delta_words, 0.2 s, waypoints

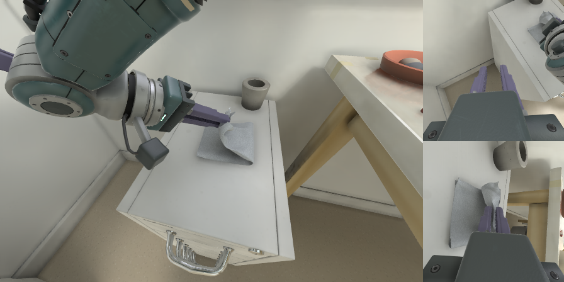R 19 191 228, 73 56 40, 64 -77 -9, 7. L -236 90 208, 39 74 54, 81 0 -59, 22. Head -32 48. Camera 248, 0 74 67, 100 0 0

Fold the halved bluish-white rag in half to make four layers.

R away 2 tipaway 0 open 15 L away 1 tipaway 0
